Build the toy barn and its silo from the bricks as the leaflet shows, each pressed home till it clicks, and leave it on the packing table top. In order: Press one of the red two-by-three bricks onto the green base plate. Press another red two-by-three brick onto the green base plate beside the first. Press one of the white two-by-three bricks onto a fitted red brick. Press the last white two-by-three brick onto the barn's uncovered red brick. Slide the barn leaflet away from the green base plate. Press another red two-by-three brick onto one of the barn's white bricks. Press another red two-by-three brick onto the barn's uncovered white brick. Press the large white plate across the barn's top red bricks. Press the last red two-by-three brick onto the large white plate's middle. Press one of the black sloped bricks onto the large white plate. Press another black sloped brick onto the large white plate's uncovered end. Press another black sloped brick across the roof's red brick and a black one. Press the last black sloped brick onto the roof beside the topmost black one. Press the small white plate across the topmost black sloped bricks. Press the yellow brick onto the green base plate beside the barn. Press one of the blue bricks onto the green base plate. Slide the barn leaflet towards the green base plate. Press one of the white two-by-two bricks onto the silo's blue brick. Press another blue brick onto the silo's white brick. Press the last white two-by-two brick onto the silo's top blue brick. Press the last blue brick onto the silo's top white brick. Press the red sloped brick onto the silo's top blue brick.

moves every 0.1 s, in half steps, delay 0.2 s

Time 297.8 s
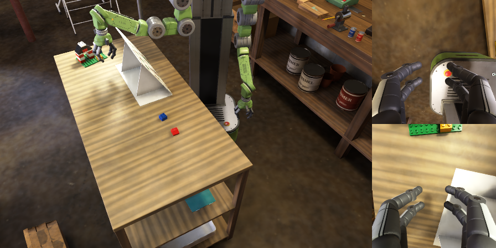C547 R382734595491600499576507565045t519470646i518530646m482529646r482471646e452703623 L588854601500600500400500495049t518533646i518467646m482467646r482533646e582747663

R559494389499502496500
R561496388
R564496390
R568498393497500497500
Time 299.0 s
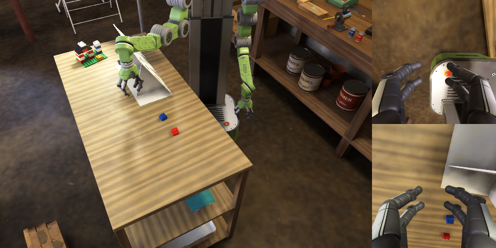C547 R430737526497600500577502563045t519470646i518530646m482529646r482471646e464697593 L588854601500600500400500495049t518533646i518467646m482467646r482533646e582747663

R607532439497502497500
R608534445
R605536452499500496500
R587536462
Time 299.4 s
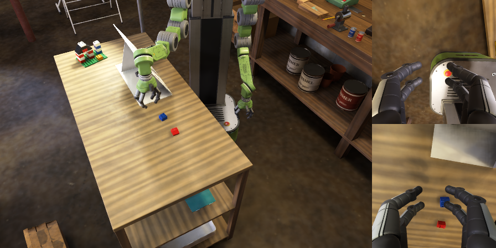C547 R456745511499600500578501562045t519470646i518530646m482529646r482471646e472702584 L588854601500600500400500495049t518533646i518467646m482467646r482533646e582747663

R562534475
R530520489
R508506498
hold
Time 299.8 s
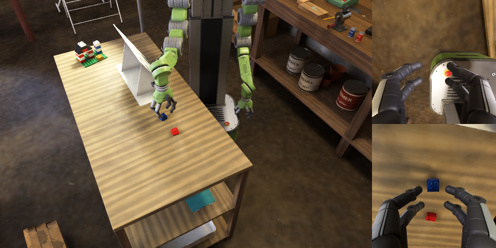C547 R468751505499600500578500562045t519470646i518530646m482529646r482471646e478706580 L588854600500600500400500495049t518533646i518467646m482467646r482533646e582747663

hold
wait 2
R500498500
R498498500
hold
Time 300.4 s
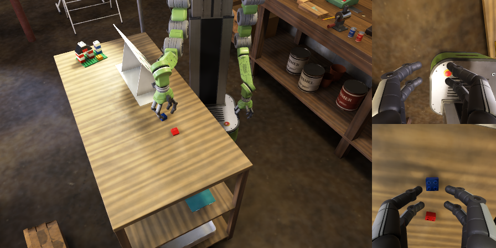C547 R467751505500600500578500562045t519470646i518530646m482529646r482471646e478706580 L588854600500600500400500495049t518533646i518467646m482467646r482533646e582747663

hold
hold
R500516500500502500500
R500532498
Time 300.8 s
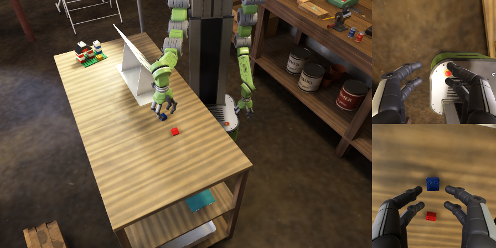C547 R467751505500600500578500562045t519470646i518530646m482529646r482471646e477706580 L588854601500600500400500495049t518533646i518467646m482467646r482533646e582747663

R500540498
R500534500
R499520502
hold
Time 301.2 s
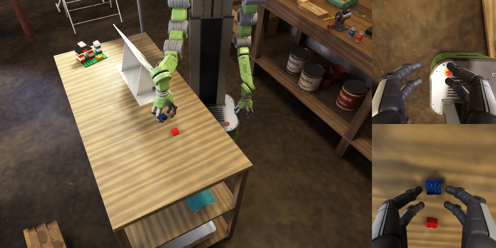C547 R467759505500600500579500562045t519470646i518530646m482529646r482471646e477710580 L588854600500600500400500495049t518533646i518467646m482467646r482533646e582747663

R500498502
hold
Rt500502500i500498500m500498500r500502500
Rt500508500i500492500m500493500r500507500
Rt500511500i500489500m500489500r500511500
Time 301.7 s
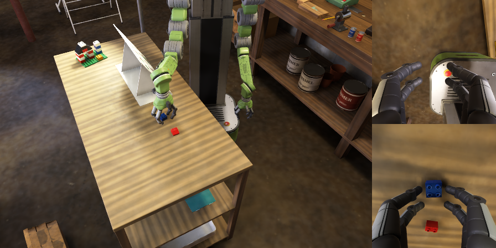C547 R467760505500600500579500562044t519470646i518530646m482529646r482471646e477710580 L588854601500600500400500495049t518533646i518467646m482467646r482533646e582747663

Rt500511500i500489500m500489500r500511500
Rt500505500i500495500m500496500r500504500
Rt500509496i500485494m500488495r500512495
Rt500520490i500470485m500475487r500525487
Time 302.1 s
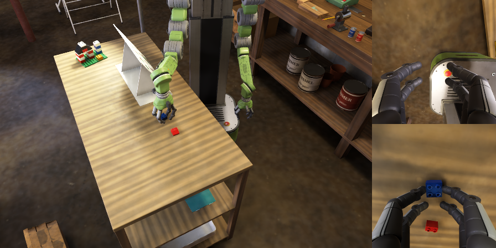C547 R467759505500600500579500562028t519479647i518523647m482518646r482482646e477710580 L588854601500600500400500495049t518533646i518467646m482467646r482533646e582747663

Rt500527485i500460477m500467480r500534480
R500494502t500527486i500462479m500477486r500524486
R500464502t500529486i500460479m500478488r500522488
R497432505
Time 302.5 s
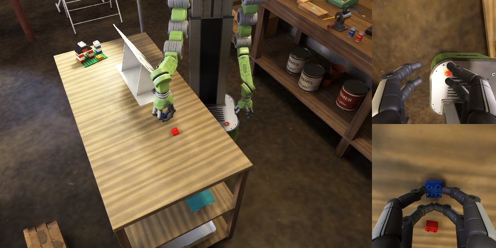C547 R467758505500600500579500562025t519480645i518521646m482505639r482495640e477710580 L588854600500600500400500495049t518533646i518467646m482467646r482533646e582747663

R488414509
R475408516
R453416528e479434513 Le500500500
R430430542e471436526 Le498500500
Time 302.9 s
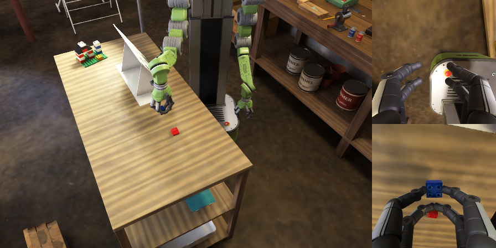C547 R464742506500600499579501562025t519480645i518521646m482505641r482495641e476701580 L588854601500600500400500495049t518533646i518467646m482467646r482533646e582747663

R408454553
R395474561
R388488564502498500500
R386494565
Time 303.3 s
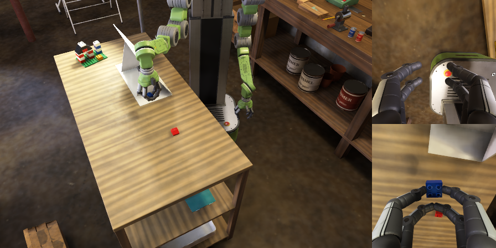C547 R445731517500600499579501562025t519480645i518521646m482505641r482495641e468692587 L588854600500600500400500495049t518533646i518467646m482467646r482533646e582747663

R389496566
R389494566500498502500
R391494570
R395494575
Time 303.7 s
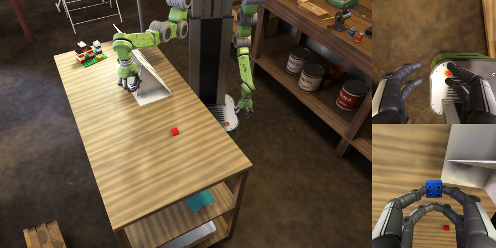C547 R420731531501600500578500563025t519480645i518521646m482505641r482495641e459690594 L588854600500600500400500495049t518533646i518467646m482467646r482533646e582747663

R399494582
R404494587500498502500
R409494592e461500534
R415494599e463506536
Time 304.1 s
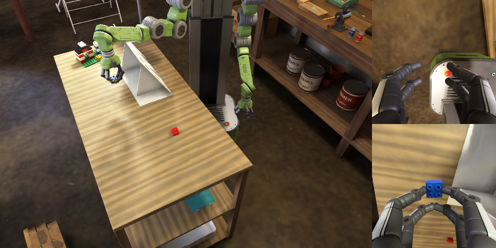C547 R395730551500600499577500564025t519480645i518521646m482505641r482495641e449688602 L588854600500600500400500495049t518533646i518467646m482467646r482533646e582747663

R423494605e467502541
R430492610500498502500e472496544
R437494614e474500545
R444494617500498500500e476500547
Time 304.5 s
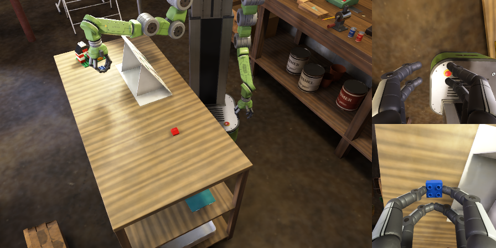C547 R377729574500600499577501564025t519480645i518521646m482505641r482495641e442689611 L588854600500600500400500495049t518533646i518467646m482467646r482533646e582747663

R451494619e481496548
R458494623e483500547
R465496626502498501500e485502549
R469494625t499528487i501459477r500522486e485496549
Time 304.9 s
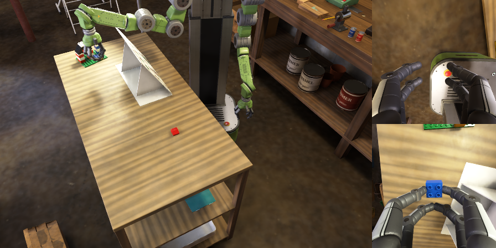C547 R368728598500600499576501565025t519481645i518521646m482505641r482495641e437688622 L588854600500600500400500495049t518533646i518467646m482467646r482533646e582747663

R469494627e485494549
R469496627e479498550
R469496627500498500500e476496551
R471496625e476490551
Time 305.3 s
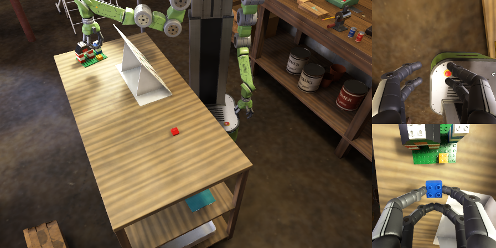C547 R361727625500600499576500566025t518480645i518521646m482505641r482495641e434688633 L588854601500600500400500495049t518533646i518467646m482467646r482533646e582747663

R473506616e475496547
R477520600e476510543 Le500500502
R486540561
R497552521
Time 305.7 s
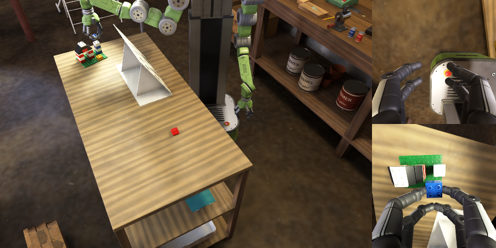C547 R354730653501600498575501566025t518480645i518521646m482505641r482495641e428687644 L588854601500600500400500495049t518533646i518467646m482467646r482533646e582748663

R502538501
Re501506498
hold
hold
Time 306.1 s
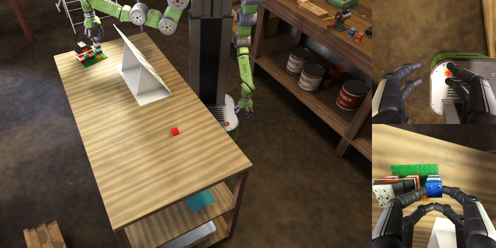C547 R353737654500600499575500566025t518480645i518521646m482505641r482495641e428692645 L588854601500600500400500495049t518533646i518467646m482467646r482533646e582747663

hold
hold
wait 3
R503500497502500501500
R503504495505502503500
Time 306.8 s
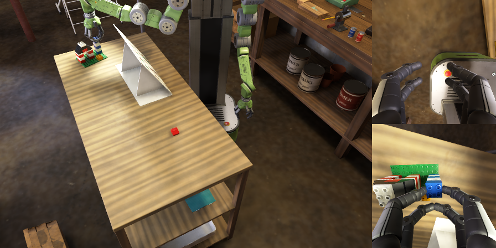C547 R354737653500600499575500566025t518480645i518521646m482505641r482495641e428692645 L588854601500600500400500495049t518533646i518467646m482467646r482533646e582747663

R501504498
R502504500
R502508500
R502514500
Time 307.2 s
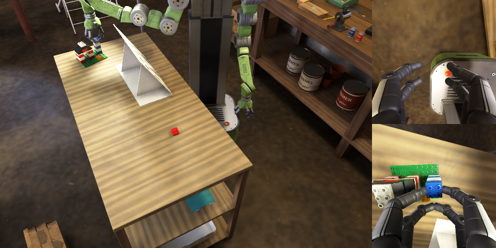C547 R354738653499600501575500566025t518480645i518521646m482505641r482495641e429694644 L588854601500600500400500495049t518533646i518467646m482467646r482533646e582747663

R502524500
R502532500
R502534500i500460479
R502532500499500496500
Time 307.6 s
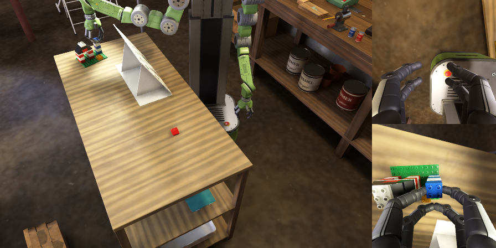C547 R354739653497600502576501565024t518480645i518521645m482505641r482495641e429695644 L589854601500600500400500495049t518533646i518467646m482467646r482533646e582747663

R502522500
R502512500
R502510500
hold
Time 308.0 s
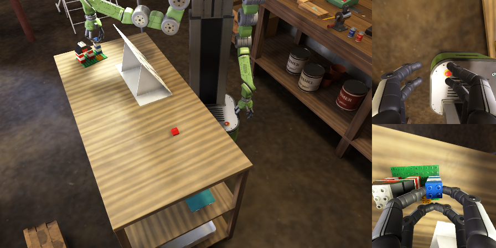C547 R354739653497600502576501565024t518480645i518521645m482505641r482495641e429695644 L588854601500600500400500495049t518533646i518467646m482467646r482533646e582747663

hold
R502504500
R500496500
hold
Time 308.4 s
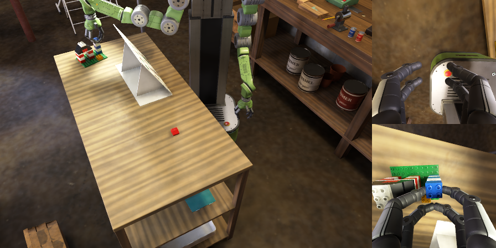C547 R354738653498600502576500565024t518480646i518521645m482505641r482495641e429694644 L588854601500600500400500495049t518533646i518467646m482467646r482533646e582747663

R502498501
R504500501
R504504501
R502508500
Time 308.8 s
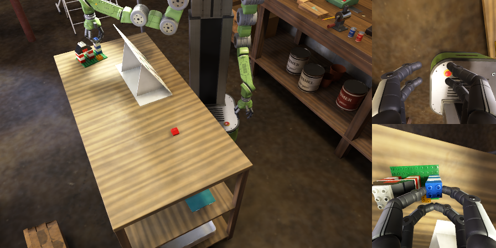C547 R353738653499600502576500565025t518480646i518521645m482505641r482495641e429694644 L588854601500600500400500495049t518533646i518467646m482467646r482533646e582747663

R502514500
R502524500
R502534500
R502530500
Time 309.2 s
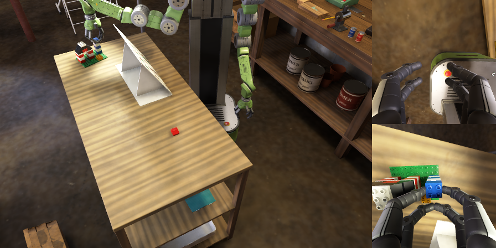C547 R353740653498600502576501565024t518480646i518521645m482505641r482495641e429695644 L588854601500600500400500495049t518533646i518467646m482467646r482533646e582747663

R502528500
R502518500
R502508500
R502508500
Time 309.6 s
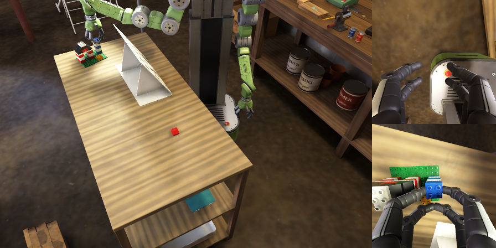C547 R353740653497600502576501565024t518480646i518521645m482505641r482495641e429696644 L588854601500600500400500495049t518533646i518467646m482467646r482533646e582747663

R502508500
hold
hold
R502504500t500515494i500478492m500488494r500512494
R502500500t500499500i500499500m500499500r500501500
